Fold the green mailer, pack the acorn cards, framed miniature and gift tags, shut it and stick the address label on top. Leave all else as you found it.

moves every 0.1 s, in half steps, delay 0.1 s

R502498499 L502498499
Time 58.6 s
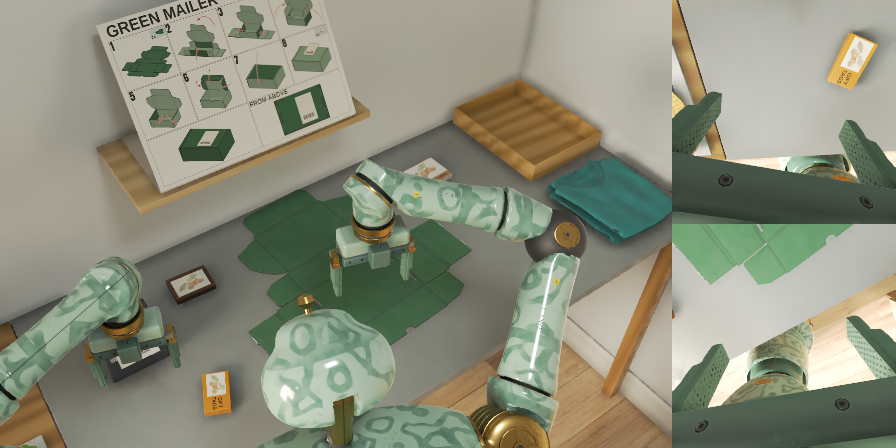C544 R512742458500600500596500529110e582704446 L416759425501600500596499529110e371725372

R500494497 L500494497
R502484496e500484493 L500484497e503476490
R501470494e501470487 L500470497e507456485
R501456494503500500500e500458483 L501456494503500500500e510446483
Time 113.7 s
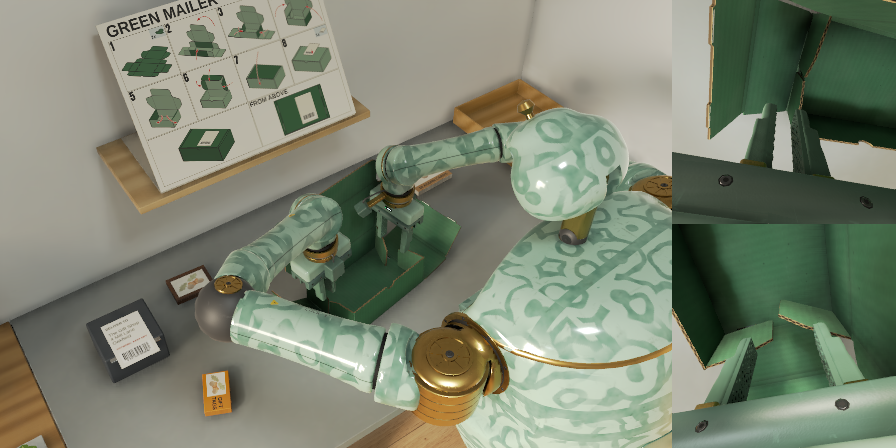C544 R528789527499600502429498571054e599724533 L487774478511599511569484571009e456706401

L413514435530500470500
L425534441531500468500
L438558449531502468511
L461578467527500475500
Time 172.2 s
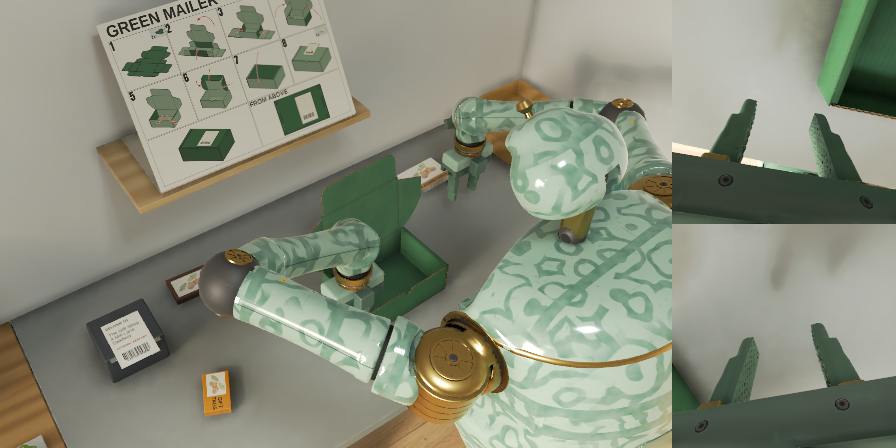C544 R570789565500600500581500559050e635719539 L504780466499600500580500559050e462694417

B509499507
B514499510
R498500501 B518498513
B520498515
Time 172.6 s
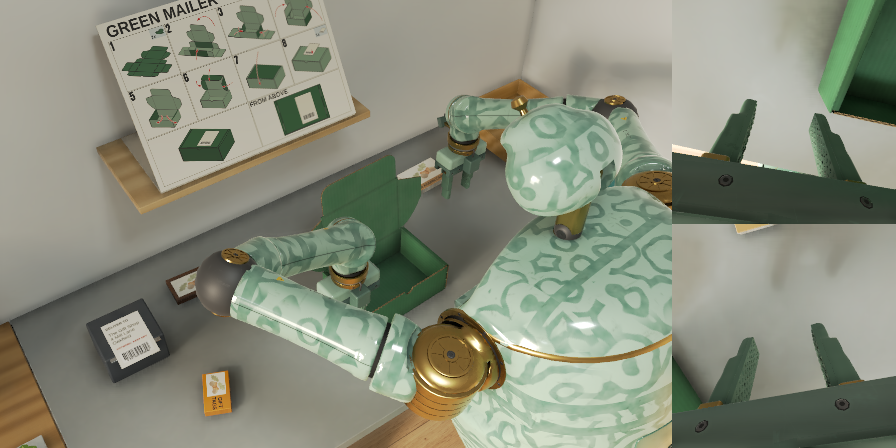C544 R562789569500600500579500561050e629719545 L500780468499600500579500562050e459694418

B521498516
B522498515
B520497514
B518498513
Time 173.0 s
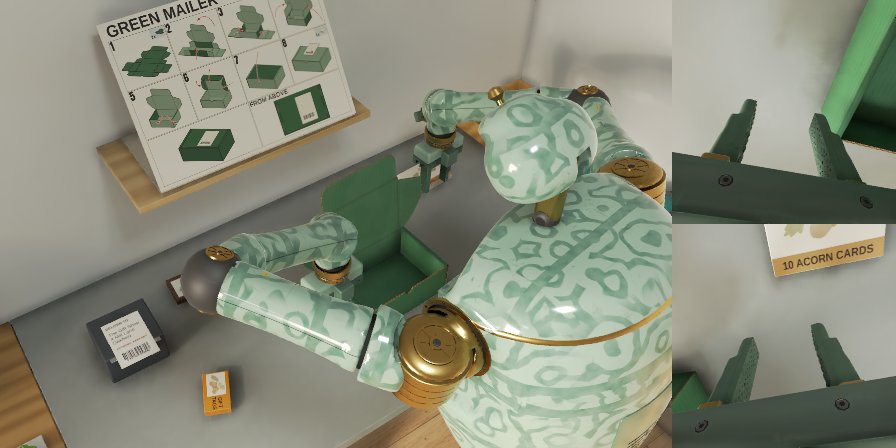C544 R550789575500600500576500565050e618719554 L492780471499600500576500565050e453694419

B514498511
B509499507
B504500503
hold
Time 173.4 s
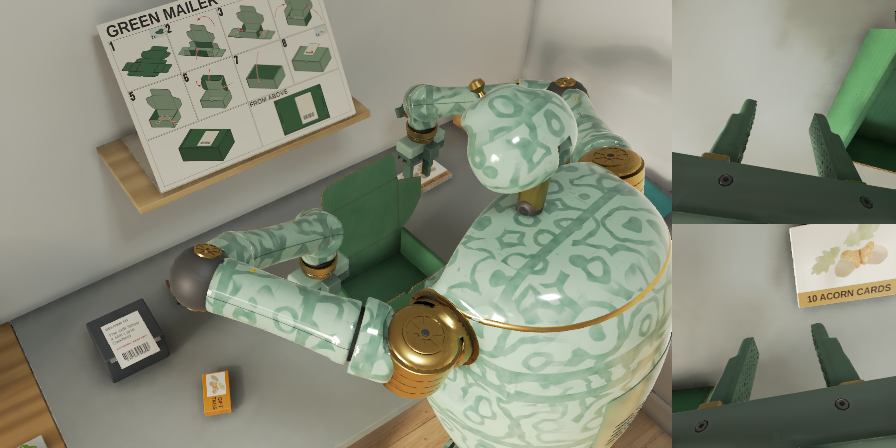C544 R544789578500600500575500566050e612719558 L489780473499600500574500567050e451694420

hold
hold
hold
R504498505500472500505
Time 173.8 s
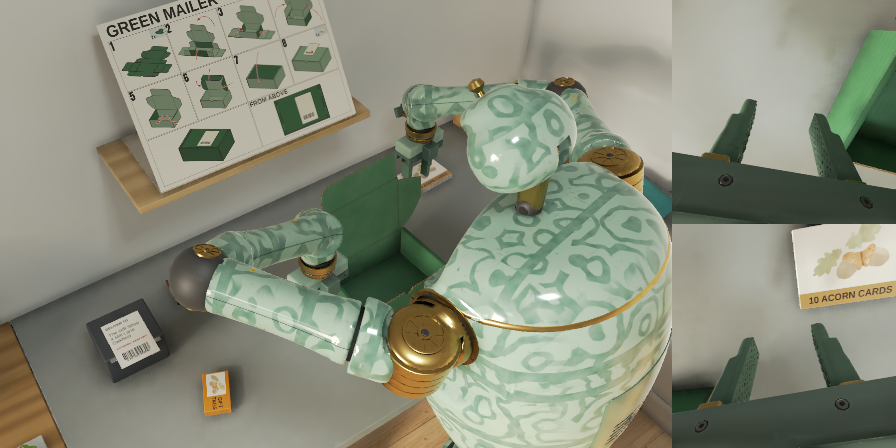C544 R544789578500600500575500566050e612719558 L489780473499600500574500567050e451694420

R507494512500444500520
R512492523500432500500
R516492533503432500514
R520492540503432500500
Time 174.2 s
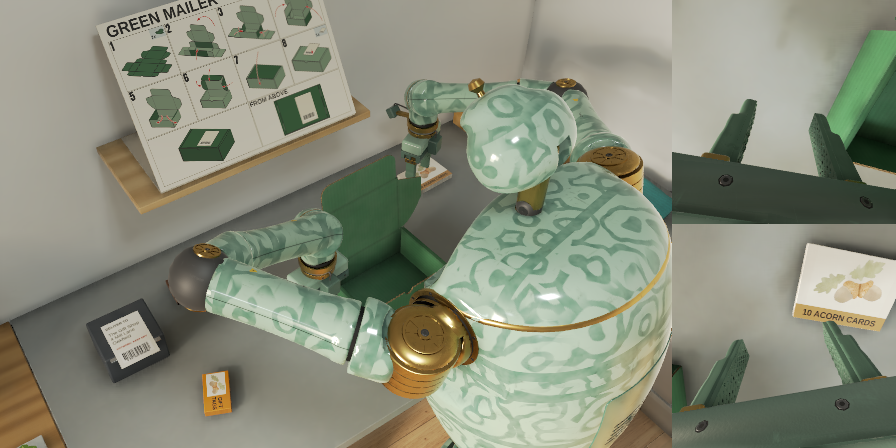C544 R547787583500600500533500594084e613720557 L489780473499600500574500567050e451694420

R520492545502432499514
R520494545500432500500
R520498545501432502500
R520508540503432500500
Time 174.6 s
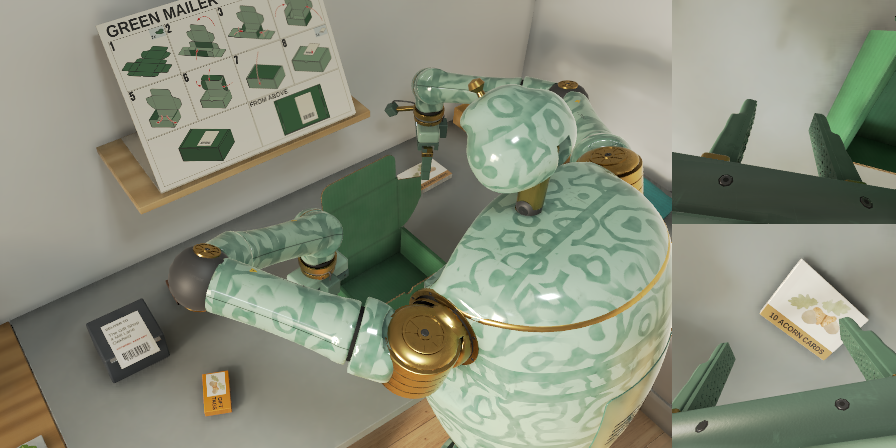C544 R550787592500600499490501599098e613722557 L489780473499600500574500567050e451694420

R519518536503432500500
R512536526502434499500
R507546517502440499503
R503532508503462500500
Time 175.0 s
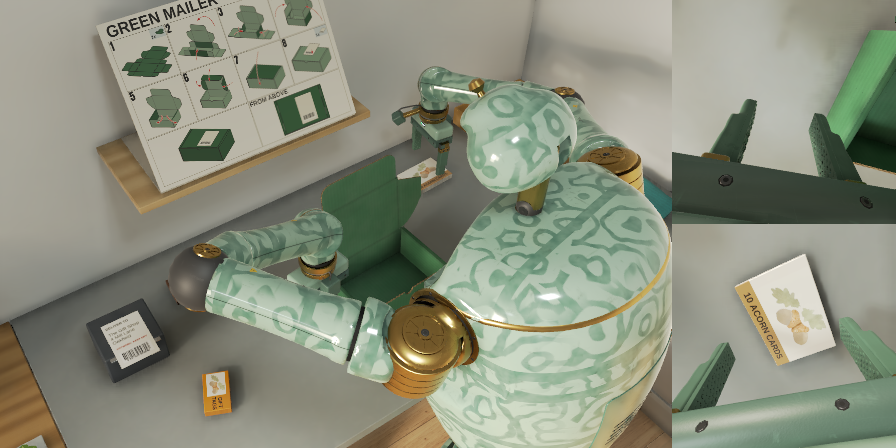C544 R553793598500600499445501584101e611726556 L489780473499600500574500567050e451694420

R501510502501486502500
hold
hold
hold
hold
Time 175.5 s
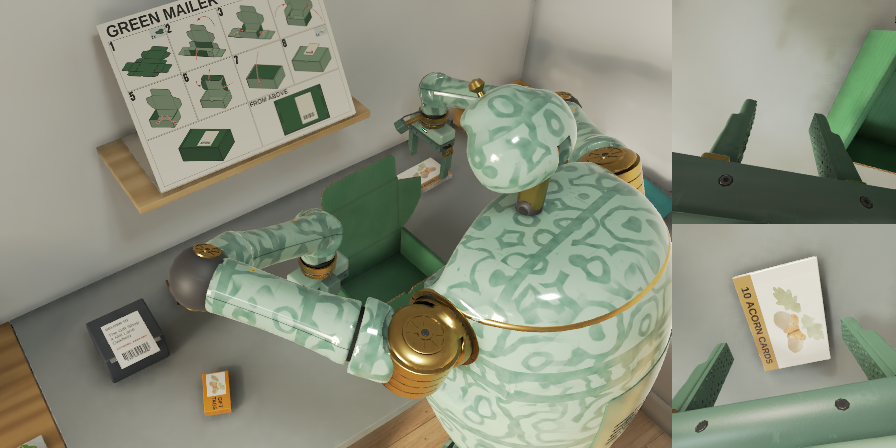C544 R554795598500600500440500580101e611727556 L489780473499600500574500567050e451694420

hold
hold
hold
R502498499
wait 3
R497522500
R496546501
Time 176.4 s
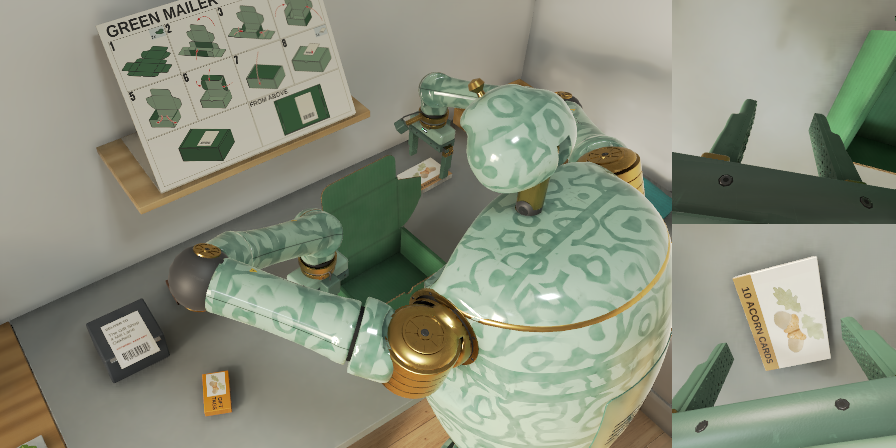C544 R553796598500600500440500580101e610728556 L489780473499600500574500567050e451694420

R494552499500498500500
R496540501
R497522500
hold
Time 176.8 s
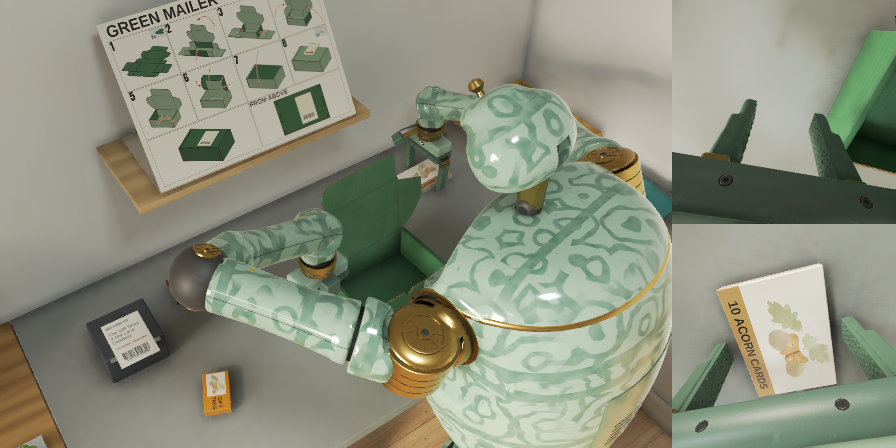C544 R552805598500600499439500579101e607732554 L489780473499600500574500567050e451694420

hold
hold
R500498500502500499497
hold
R502498499500500500497
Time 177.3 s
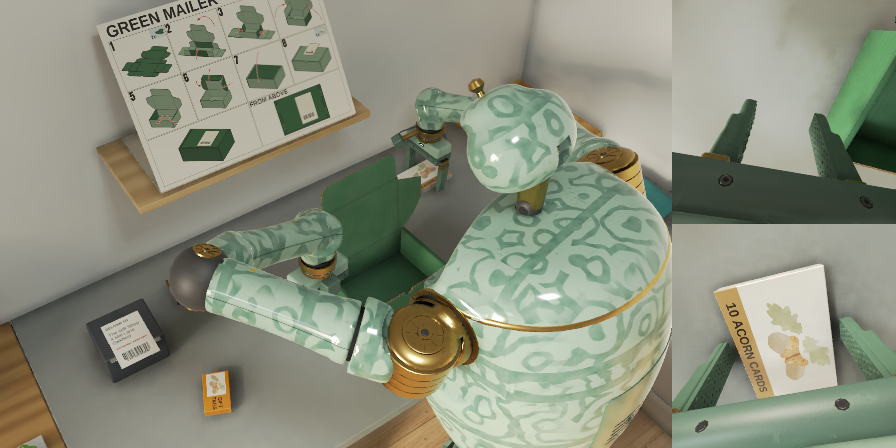C544 R552805598500600500439500579095e607732554 L489780473499600500574500567050e451694420

hold
R502500499500500500497
hold
R500498500500500500497
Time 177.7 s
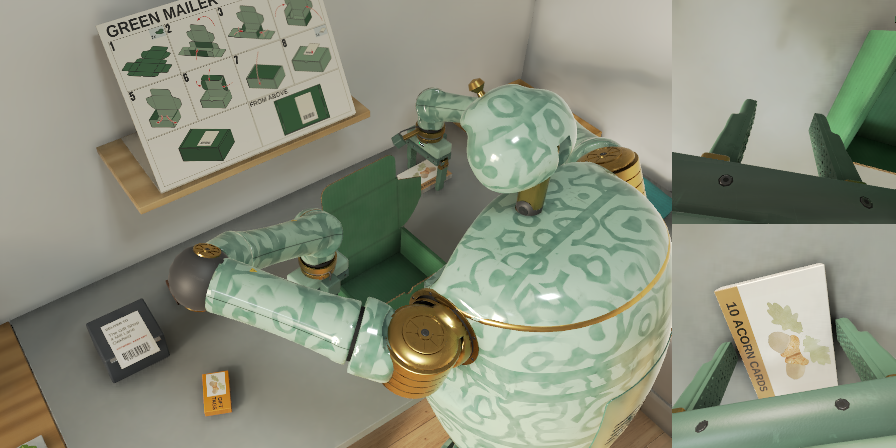C544 R553805598500600500439500580092e607732554 L489780473499600500574500567050e451694420

R500498500
R500498500500500500497
hold
R502498499500500500497
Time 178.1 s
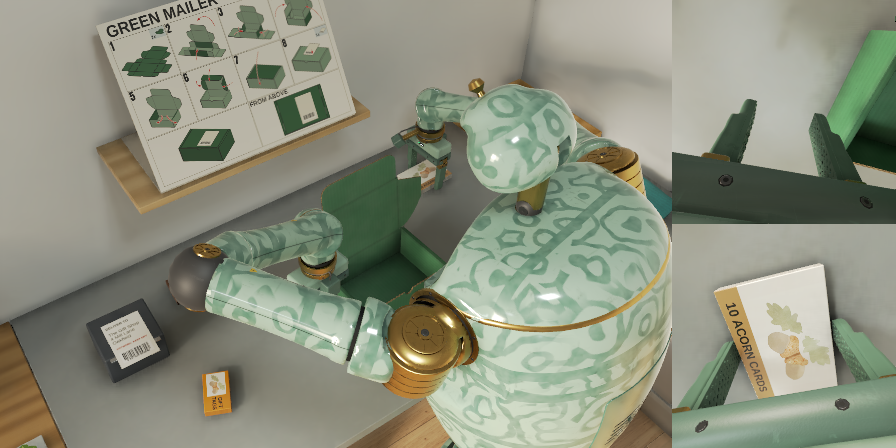C544 R553805598500600500439500580086e607732554 L489780473499600500574500567050e451694420

hold
R500500500500500500497
R499500498
R499500498500500500497
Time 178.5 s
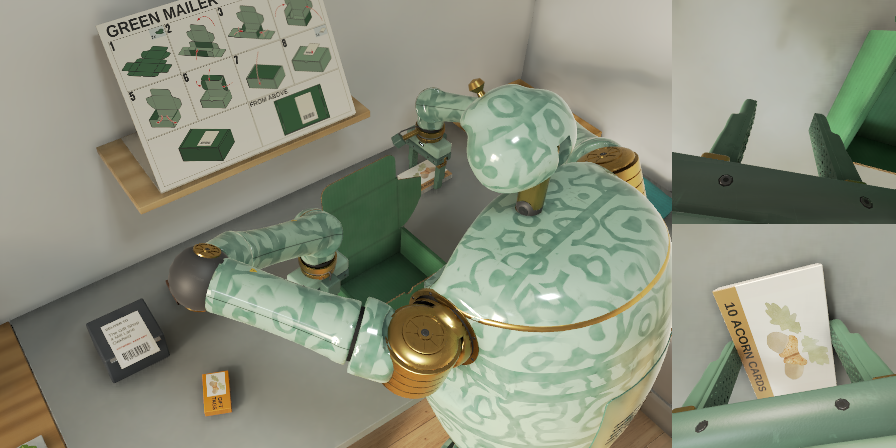C544 R552805598500600500439500579080e606732554 L489780473499600500574500567050e451694420

R502498499
R502498499500500500497
hold
hold
R500498500
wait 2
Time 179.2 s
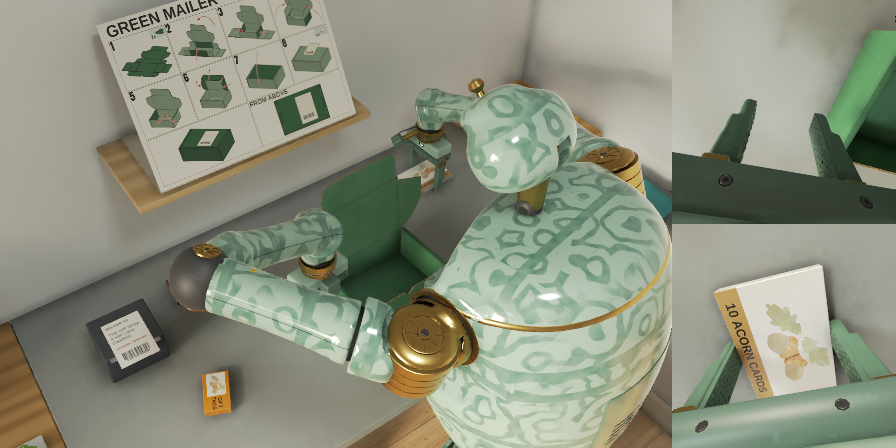C544 R553805598500600500439501579079e606732554 L489780473499600500574500567050e451694420

hold
R502478499e509484506
R504454495501504502500e523472511
R518440470501524502500
R532436439498544501500
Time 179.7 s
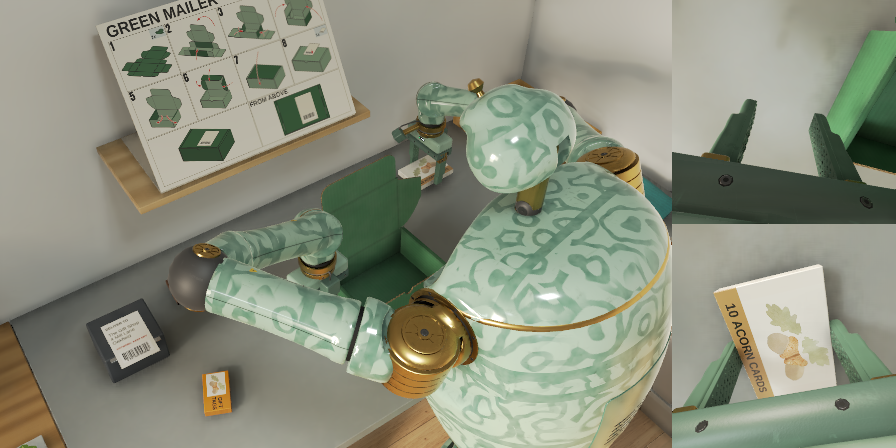C544 R554798596500600501445499584079e612727556 L489780473499600500574500567050e451694420

R544446411498550501500
R545458395497546500500
R540466386497540500500
R536468380497538500500
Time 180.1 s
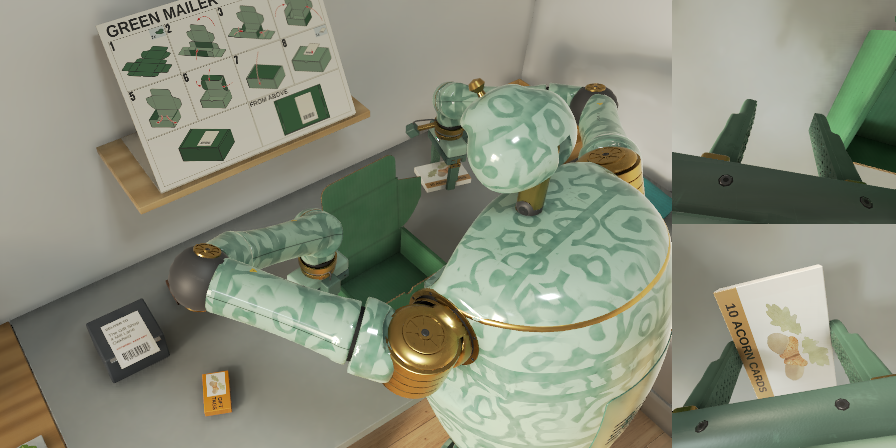C544 R562788576499600501475498597079e631721555 L489780473499600500574500567050e451694420

R528472376497538500500
R518474375497538500500
R502478377496536501500
R491478375496538501500
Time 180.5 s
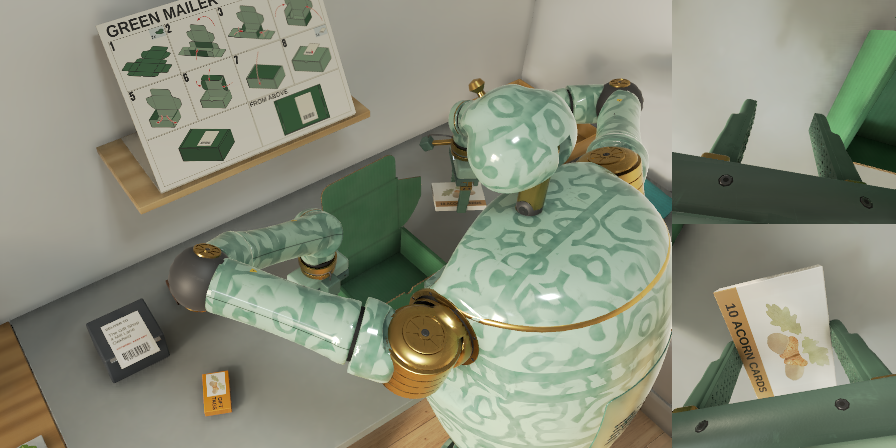C544 R565782547498600501506499600079e638718553 L489780473499600500574500567050e451694420

R473480378497540500500
R457482383497540500500
R437486390497540500500
R423488402496542498500
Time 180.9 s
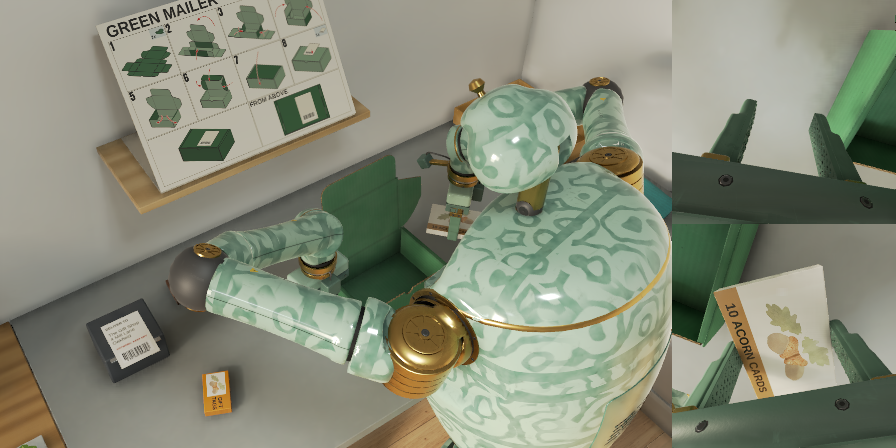C544 R557779526498600501531499595079e622719557 L489780473499600500574500567050e451694420

R410490415496542498500
R401494426497544500500
R399500443497544500500
R402506461497544500500
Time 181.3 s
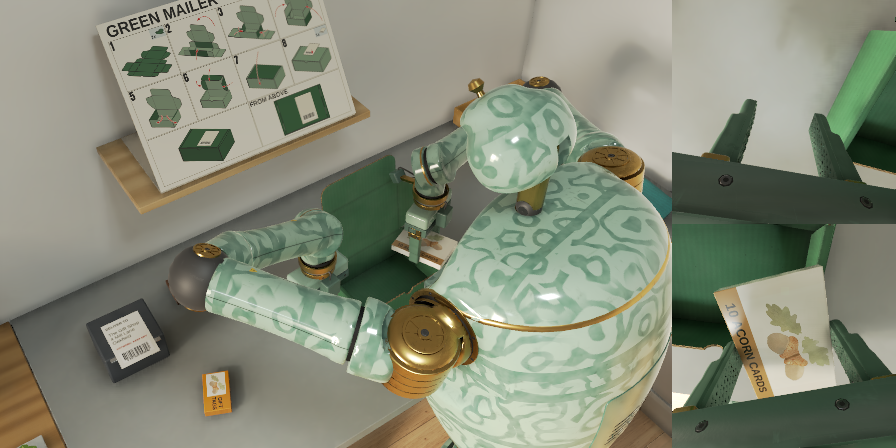C544 R537778511500600500559500580079e593718556 L489780473499600500574500567050e451694420

R412512478498546501500
R430518492498546501500
R458512501498530501500
R484504502500512500500
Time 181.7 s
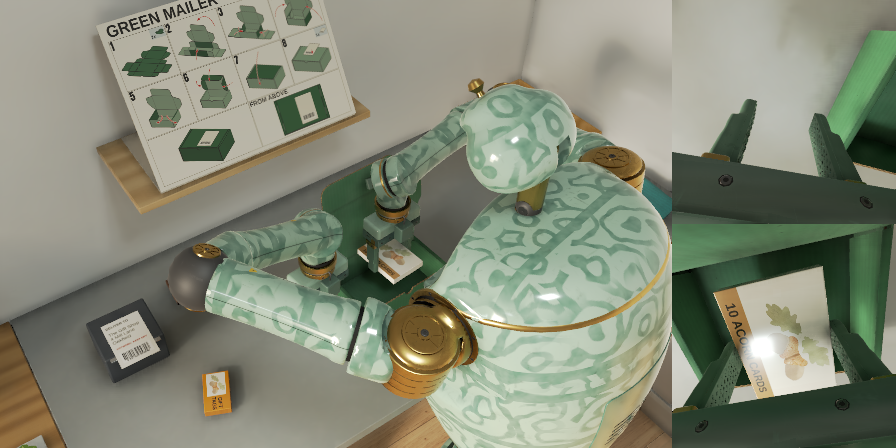C544 R523781508501600500580500560079e580718551 L489780473499600500574500567050e451694420

hold
R500498500500500503500
hold
hold
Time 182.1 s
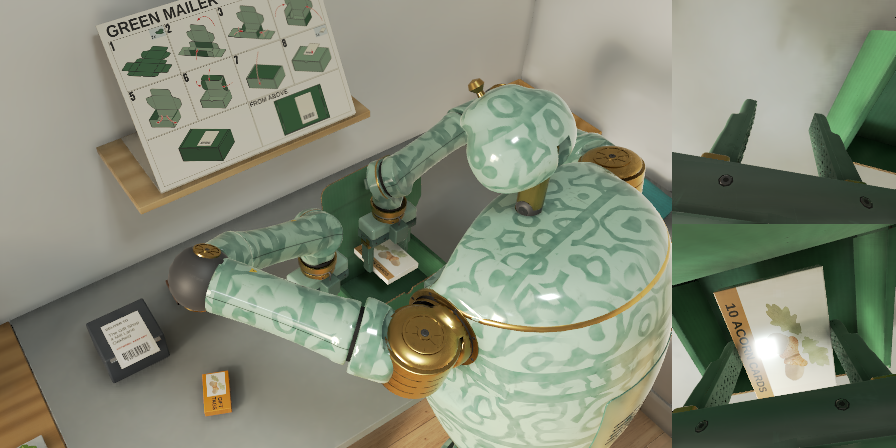C544 R522781508500600500581500559079e580718551 L489780473499600500574500567050e451694420

R500524500
R500550500
R500566500
R500568500
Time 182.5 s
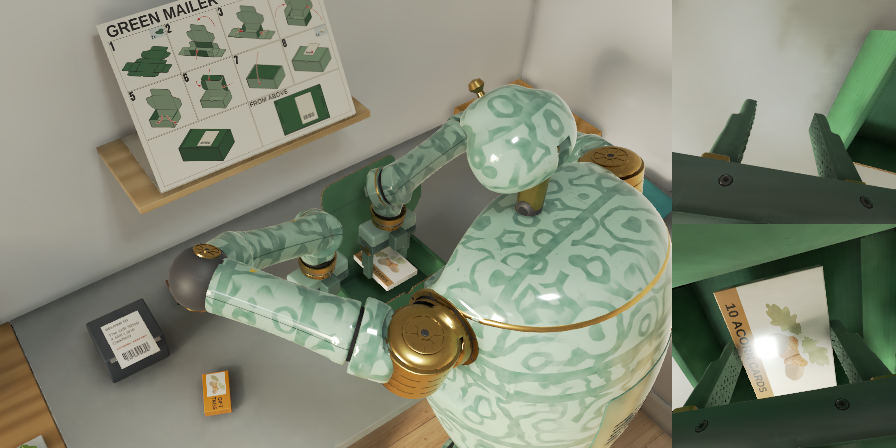C544 R522790508500600500581500559079e580724550 L489780473499600500574500567050e451694420

R500564500
R500556500
R500544500
R500532500
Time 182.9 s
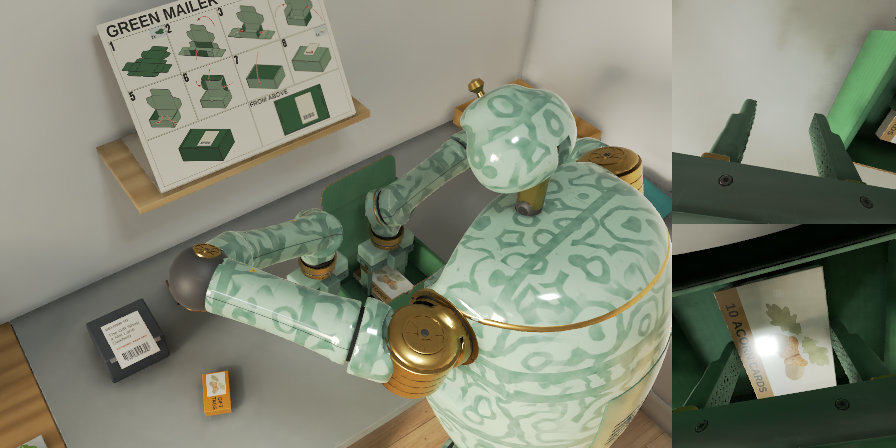C544 R522803509500600500580500559079e581732548 L489780473499600500574500567050e451694420

R502516499
hold
hold
R502500499500500500515 L473500510509504506506
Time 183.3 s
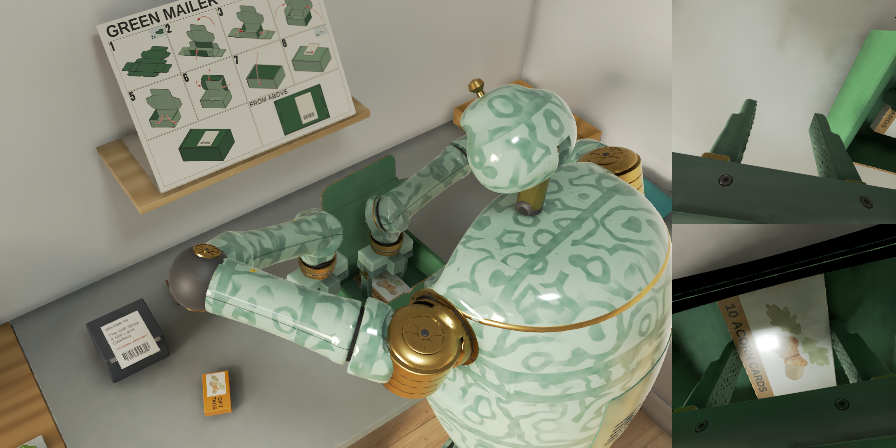C544 R522805509500600500580500559079e581734547 L488780473499600501575500566053e451694420

L441502521518508511520
R499496498 L417508529521508512500
R500488500 L406512537518508511515
R502462499 L398514543518508511500
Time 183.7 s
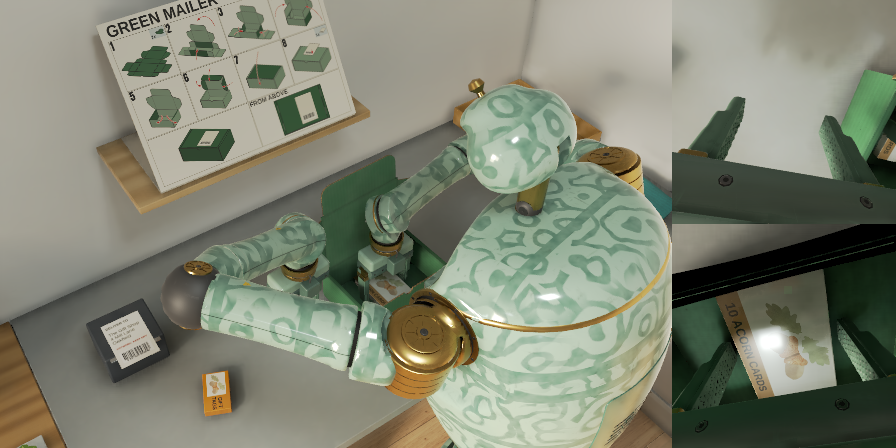C544 R522804508500600500580500559094e581733547 L473782479492599514578498562085e448698412

R503436500 L392518549521508512515
R502408499 L391520550522508513500
R506396501e500436517 L393520554522508516510
R531404515 L393518556521508519500
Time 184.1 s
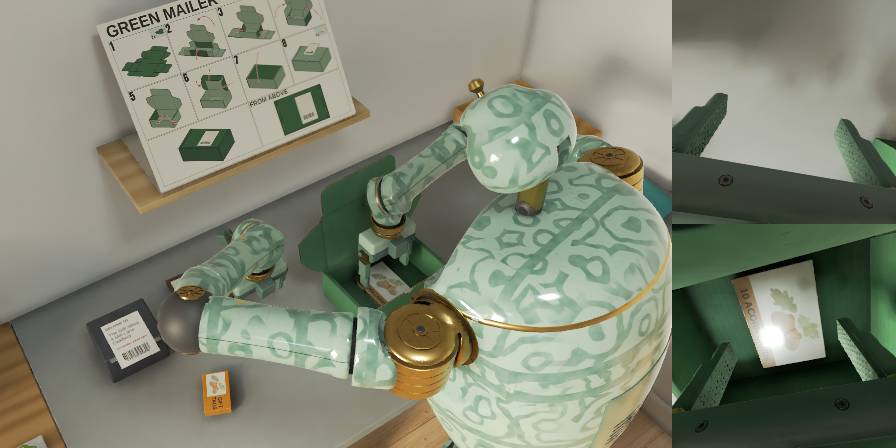C544 R522786508499600500581501559094e580722551 L450786490485595529582496557110e447705409

R560424531500500500500 L395518557521508519500
R584448547501500502500 L404516555521508519500e503532515
R594464557 L415516550520508517500e506530518
R594470570 L431522545519508516500e507534520
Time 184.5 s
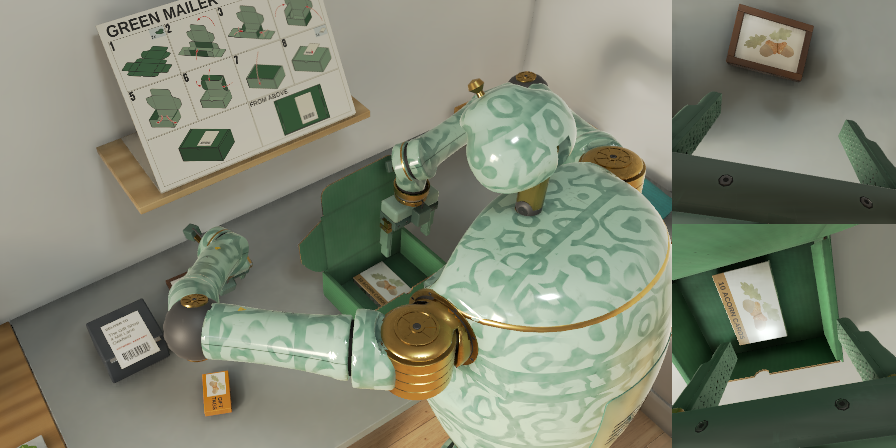C544 R538774517498600500581501559094e598713557 L429790501475587543585499552110e448712412

R586472576 L450526539518506514500e510536520
R573476576500500497500 L471520524512504509500e507524512
R560480568499500496500
R535488541
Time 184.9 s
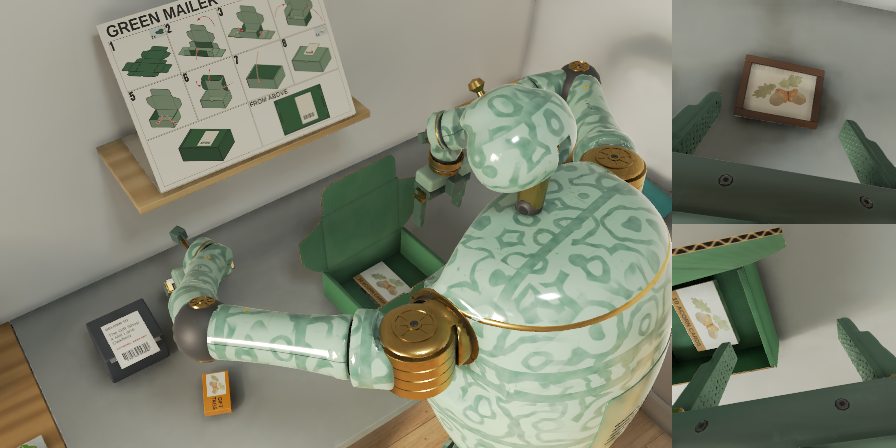C544 R553769533499600500581501559094e621710558 L422794506471581550587500549110e449717415

R513496515
hold
hold
hold
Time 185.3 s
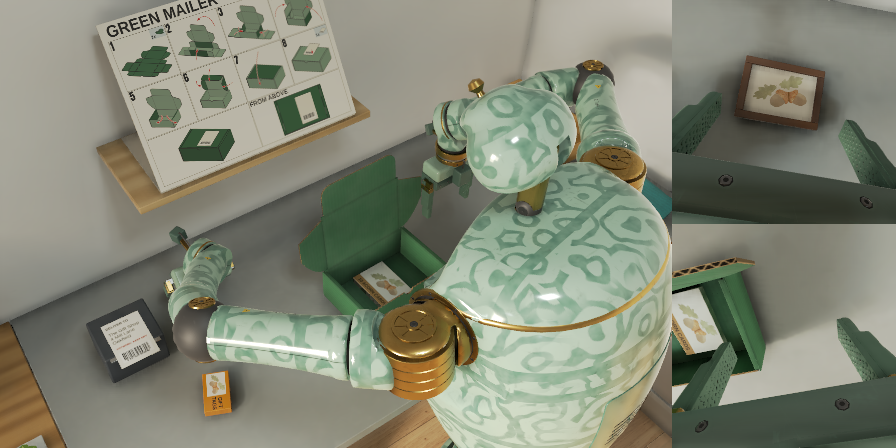C544 R554769535500600500581500559094e623710558 L422793506471581551587500549110e449717415

L492516513503492500500
L483534525503486500500
L483542527500490500500
L487534522
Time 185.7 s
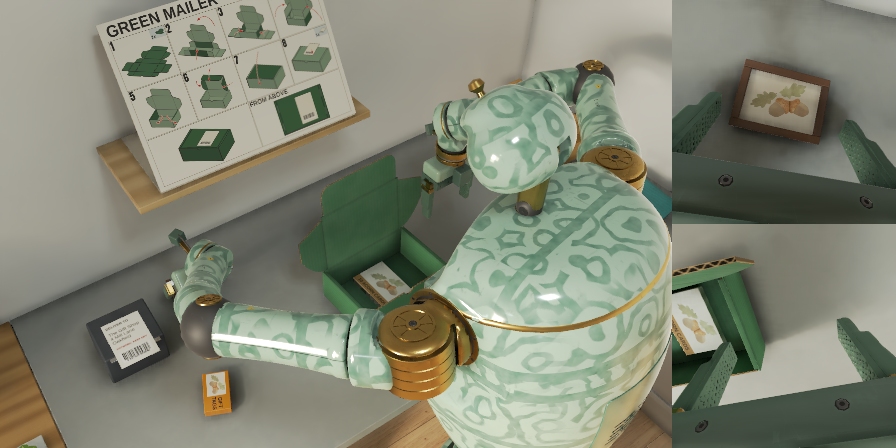C544 R554769535500600500581500559094e623710558 L419799510468581549584500555110e452722421

L493518510
hold
L500498500
hold
L500498500500500500497
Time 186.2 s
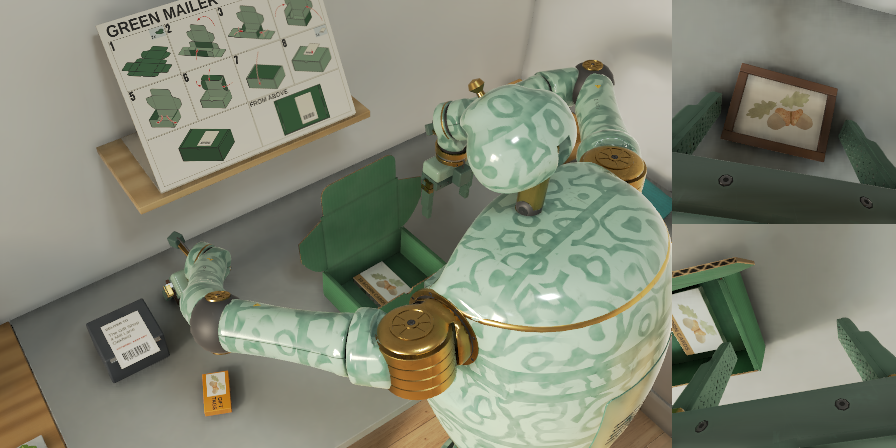C544 R554769534500600500581500559094e623710558 L418802512468581549584500555110e453724423

hold
L500498500500500500497
hold
L502498499500500500497
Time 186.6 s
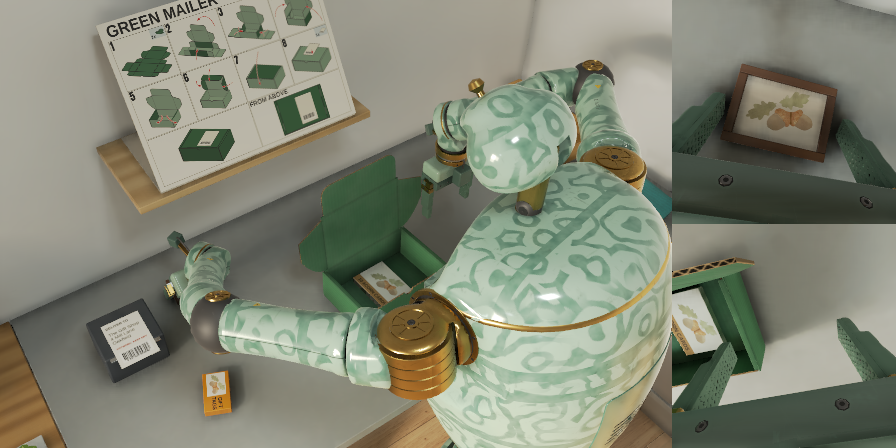C544 R555769534500600500581500559094e623710558 L418802512468581549584500555105e453724423

hold
L500498500500500500497
hold
L500500500500500500497
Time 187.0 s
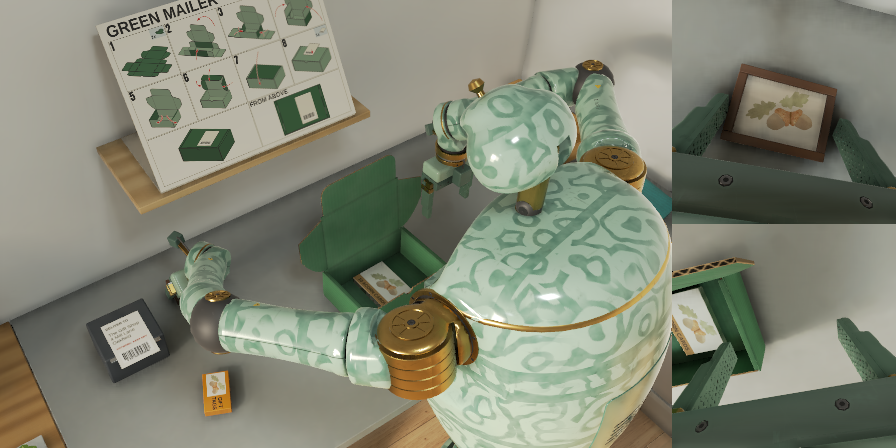C544 R555769534500600500581500559094e623710558 L418802512468581549584500555099e453724423

hold
L502498499500500500497
L502498499
L500498500501500502497
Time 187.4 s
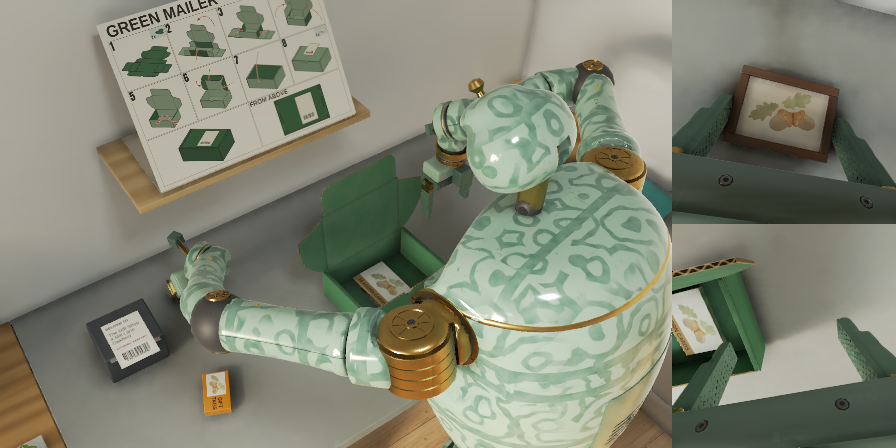C544 R555769535500600500581500559094e623710558 L418802512468581549584500555093e453724423

hold
L502500499500500500497
hold
hold
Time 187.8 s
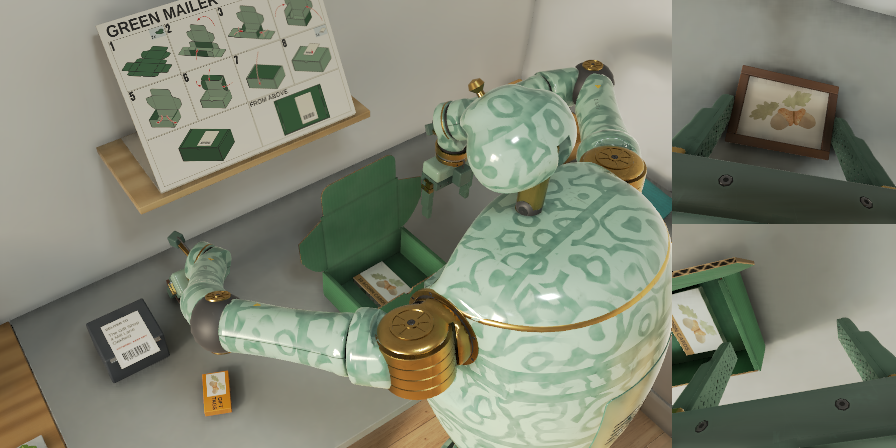C544 R555769535500600500581500559094e623710558 L418802512468581549584500555090e453724423

hold
L500478500
L504456495
L527438475498498501500
